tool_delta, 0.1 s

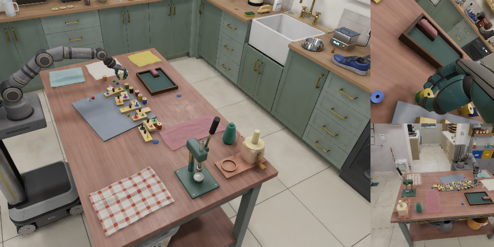R -383 1010 1621, -1 100 -1, 96 1 27, 14, tips 13 25 104, 19 51 105, 5 52 105. Base. Camera 1084, 2 65 76, 100 -4 0

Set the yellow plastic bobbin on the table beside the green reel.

R529523529499501498486t500506499i500498499m501497499 B500500500
